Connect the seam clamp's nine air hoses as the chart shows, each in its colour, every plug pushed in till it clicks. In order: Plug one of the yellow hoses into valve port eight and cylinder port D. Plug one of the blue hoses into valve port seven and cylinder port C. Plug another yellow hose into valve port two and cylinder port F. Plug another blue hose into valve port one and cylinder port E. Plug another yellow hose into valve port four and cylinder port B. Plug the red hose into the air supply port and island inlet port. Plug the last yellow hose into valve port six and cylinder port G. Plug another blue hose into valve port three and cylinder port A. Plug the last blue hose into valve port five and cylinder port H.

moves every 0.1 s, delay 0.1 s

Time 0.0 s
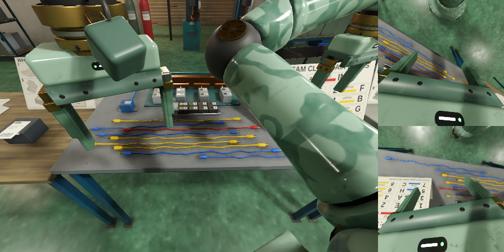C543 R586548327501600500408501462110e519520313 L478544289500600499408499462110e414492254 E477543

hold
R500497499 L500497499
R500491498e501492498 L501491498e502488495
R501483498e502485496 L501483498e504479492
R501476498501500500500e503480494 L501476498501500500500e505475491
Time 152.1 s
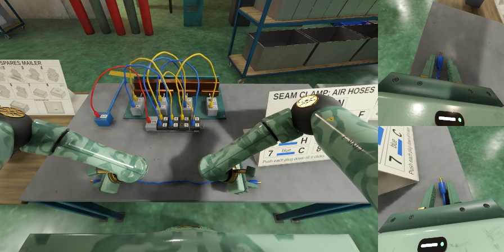C552 R564640291582557499499500400029e572560303 L413641292418557501502500600029e403561294 E500552

hold
L500501499
R500501500500500500500
hold
R500501500500500500471 L500501499500499500471
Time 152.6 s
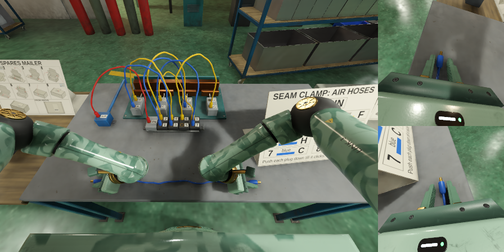C552 R564641291582557499499500400029e572562303 L413642292418557502502500600029e403562294 E500552

hold
L500501501
hold
R500500501 L500499501
R499493501 L501492501e497496500
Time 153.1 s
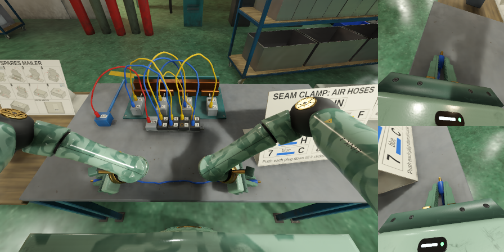C552 R564641291582557498499499400014e572562303 L413642292418557501501501600014e403562294 E500552

R498482500 L502481500
R496464499 L504463499
R494449500501500502500e501454509 L508449500500500498500
R492442506500502508500e518449504 L518445506500497491500
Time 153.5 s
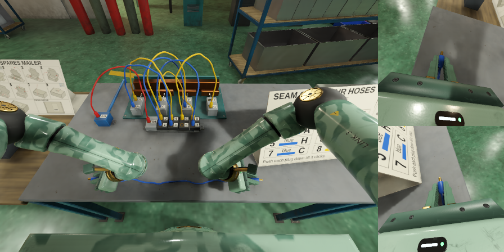C552 R564636291582557499499500400014e572554304 L414636292418558501502500600014e402555295 E500552

R491443512500505515500e536450496 L529449511500493484500
R491450517501506522500e550461487 L537462516501491478500
R491460519502507526500 L540476519502490475500
R491468521502507527500 L541485521503489473500
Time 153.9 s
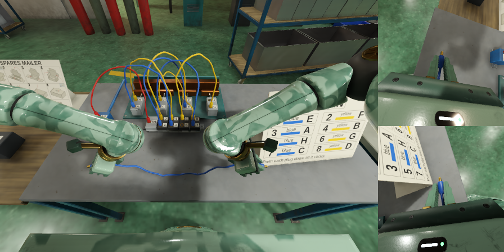C552 R559610296567574496494500400014e585534303 L425613296433574496494500600014e397539295 E500552

R490471522503507527500 L541489522504489472500
R490473522504507527500 L541490522506489472500e487514489
R490474523505507528500 L541489522507490472500
R490474523506507528500 L541488523508490473500
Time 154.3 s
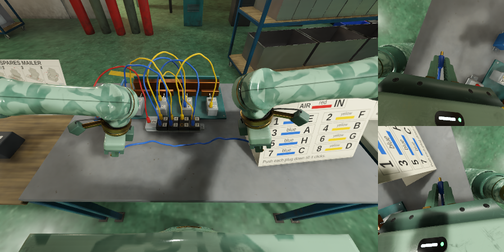C552 R555597304532594494483500401014e606532292 L443607305468594492477500597014e392541290 E500552

R491473523507507527500 L542488524510489473500
R491472524508507527500 L542487525511489473500
R490471524508507527500 L541486525511489473500
R490470523509507526500 L540485525512489474500
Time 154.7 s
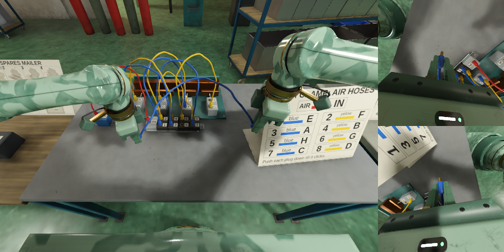C552 R551586315492600502473500404014e619536281 L461603315506600503462499593014e389547288 E500552

R491471523509507525500 L539485525513490475500
R493474520509506523500 L534486522513491478500
R494478517508505519500 L528489518511493482500
R496485511505504513500 L519492513508495487500
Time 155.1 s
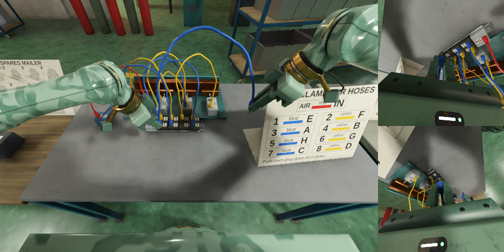C552 R547574324458589517463500407014e626539272 L477597325538590523449500586014e389554286 E500552

R497491507503503508500 L511495508505497492500
R498496503 L505497503
L502499500501499499500
hold
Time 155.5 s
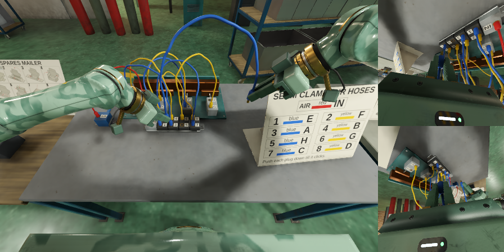C552 R545569328448582524459500409014e628541270 L483594329547582532444500583014e389557285 E500552

L500500500
hold
hold
hold
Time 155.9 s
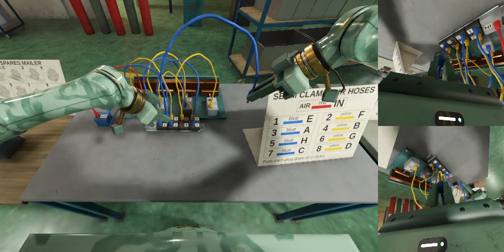C552 R545570328448582524459500409014e628541270 L483594329547582532444500583014e389557285 E500552

R499499499 L500500499
hold
hold
R500500499
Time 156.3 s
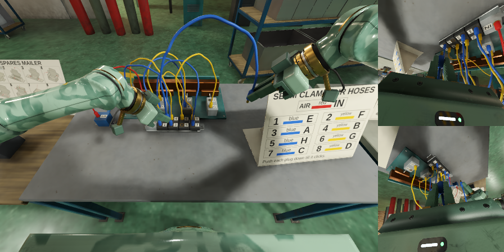C552 R545570328448582524459500409014e628541270 L483595329547582532444500583014e389558285 E500552

hold
B501499501
B504497504
B510495508
B515492513
B519490516
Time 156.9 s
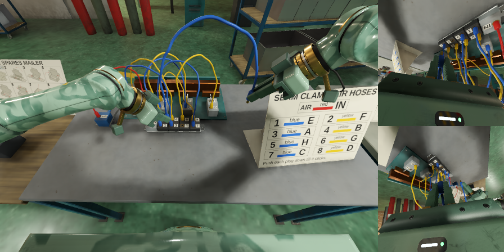C552 R545569328448582524459500409014e628541270 L483594330547582533444499583014e390558286 E500552

B523488519
B525487521
B526487521
B526487521
